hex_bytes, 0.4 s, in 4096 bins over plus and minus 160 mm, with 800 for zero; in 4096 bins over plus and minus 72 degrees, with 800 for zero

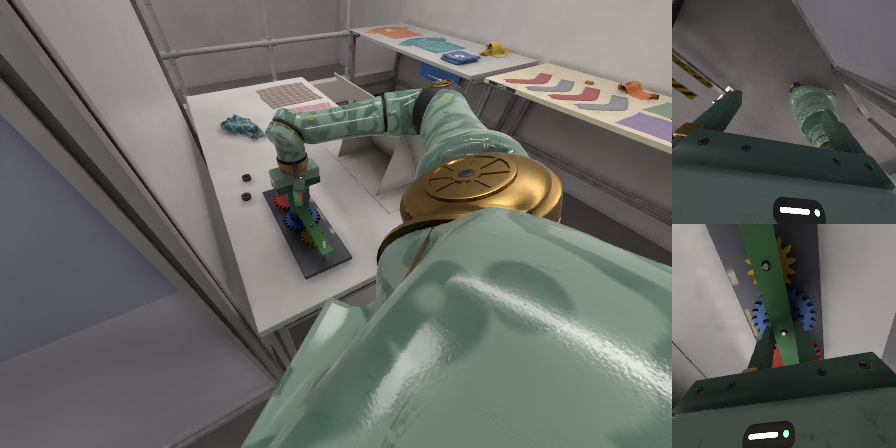R -98 459 480, 0 100 0, -88 0 -47, 28. L -489 285 -259, 0 100 1, 47 -1 88, 110. Base. Head -62 48. Camera 1383, 0 74 67, 100 0 0

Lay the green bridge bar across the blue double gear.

8037F97EF7FE8097FC956800800800800800800000800800800800800
